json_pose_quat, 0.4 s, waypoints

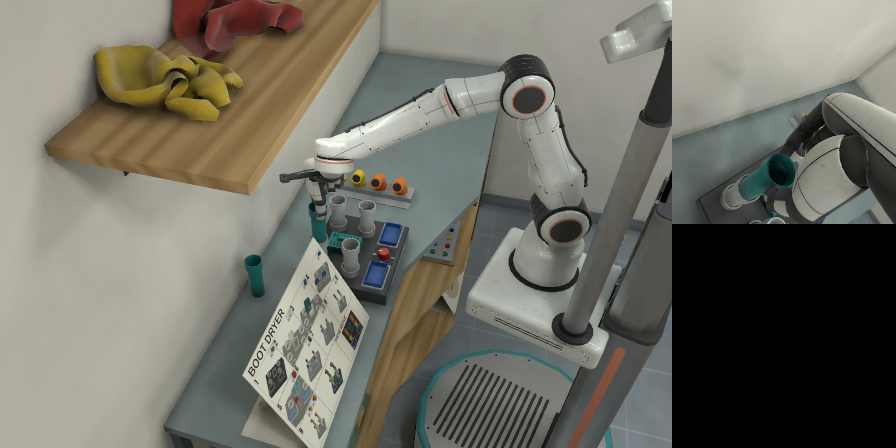R 619 186 269, 0 0 -100, 71 -70 0, 25, tips 21 35 176, 22 99 178, 9 64 90, -15 60 80, -31 59 72. Base. Camera -90 1134 1283, 42 -61 -67, -83 -55 -2
{"arm": {"position": [0.619, 0.186, 0.269], "rotation": [0.002, 0.922, 0.387, 0.001], "gripper": 0.025, "thumb": [0.021, 0.035, 0.176], "index": [0.022, 0.099, 0.178], "middle": [0.009, 0.064, 0.090], "ring": [-0.015, 0.060, 0.080], "little": [-0.031, 0.059, 0.072]}, "base": [0.000, 0.000, 0.000]}

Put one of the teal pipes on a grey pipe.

{"arm": {"position": [0.618, 0.186, 0.266], "gripper": 0.010, "thumb": [0.023, 0.052, 0.173], "index": [0.023, 0.084, 0.174], "little": [-0.030, 0.059, 0.072]}}
